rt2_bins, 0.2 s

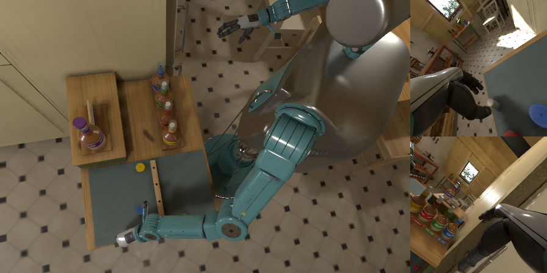R 354 -201 332, 33 34 -88, 62 63 48, 96, tips 15 -12 123, 21 106 124, 4 106 125. L 240 665 90, 0 0 -100, -48 -88 0, 43, tips 15 -18 125, 24 -76 126, 6 -76 126. Base. Camera 165 535 1194, 4 -33 -94, -83 -54 15

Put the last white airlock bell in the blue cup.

0 128 128 128 128 128 128 0 128 128 128 128 128 128 128 128 128 128 130 124 128 128 128 142 128 128 128 128 128 128 128 128 128 128 128 128
